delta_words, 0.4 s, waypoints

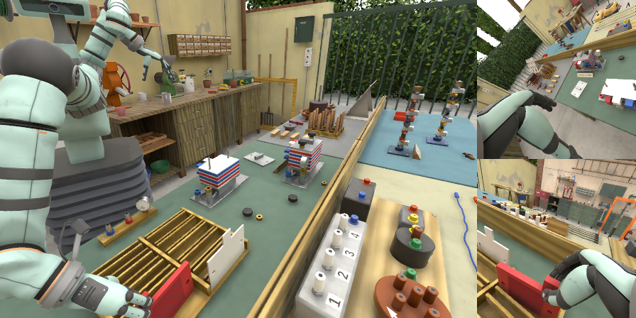R -192 403 254, 25 86 44, 87 0 -49, 21, tips 13 24 104, 17 56 105, 3 58 105. L -320 85 925, -2 100 1, -86 -1 -52, 81, tips 13 10 103, 18 -89 104, 3 -90 105. Base. Camera 537, -1 44 90, 100 3 0

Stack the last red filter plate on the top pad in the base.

R down 8 tipaway 0 open 5t499496501i500502500m500501500 L right 0 B500500500
